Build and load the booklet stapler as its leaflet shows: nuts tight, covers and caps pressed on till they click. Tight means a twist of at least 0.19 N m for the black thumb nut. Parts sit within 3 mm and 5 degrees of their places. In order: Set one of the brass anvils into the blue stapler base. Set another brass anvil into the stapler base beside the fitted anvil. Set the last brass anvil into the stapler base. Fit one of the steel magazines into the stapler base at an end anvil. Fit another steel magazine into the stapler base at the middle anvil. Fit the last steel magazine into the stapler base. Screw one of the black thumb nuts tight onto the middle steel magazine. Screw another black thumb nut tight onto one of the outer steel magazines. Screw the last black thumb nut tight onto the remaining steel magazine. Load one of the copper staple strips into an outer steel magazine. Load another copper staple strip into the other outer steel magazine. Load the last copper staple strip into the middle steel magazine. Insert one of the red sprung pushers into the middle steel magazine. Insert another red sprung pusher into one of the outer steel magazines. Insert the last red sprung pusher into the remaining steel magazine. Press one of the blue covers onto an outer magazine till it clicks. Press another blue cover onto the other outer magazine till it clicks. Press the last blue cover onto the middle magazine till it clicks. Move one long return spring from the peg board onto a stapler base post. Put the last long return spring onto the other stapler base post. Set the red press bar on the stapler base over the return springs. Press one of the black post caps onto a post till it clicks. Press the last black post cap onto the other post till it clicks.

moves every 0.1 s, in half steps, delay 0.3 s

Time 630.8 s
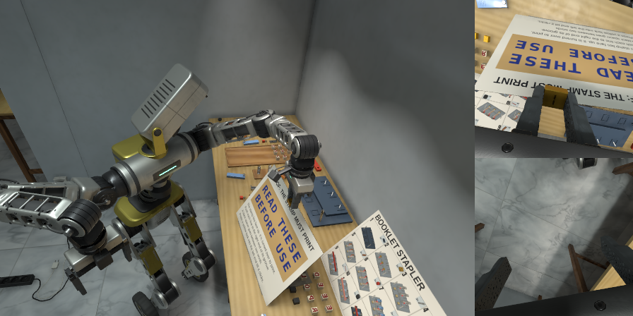C538 R425672350500600500568500573110e357627370 L550665406500600500482500598025e532634472

hold
L502492504500498500500
L508484510500496500500
L520478527500492500500
L533478543500488500500
L548482561500484500500
L559486576500478500500e511490554
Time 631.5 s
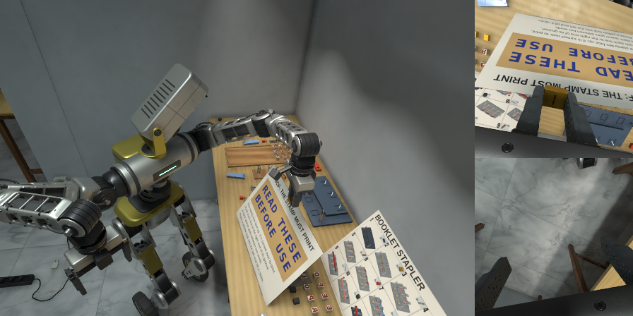C538 R425672349500600500568500573110e357627370 L551663407500600500481500598025e532633472

L568492587500472500500e510488563
L572494592500466500500e512498560
L574498593501464498500e512506552
L572502589501462498500e511508544
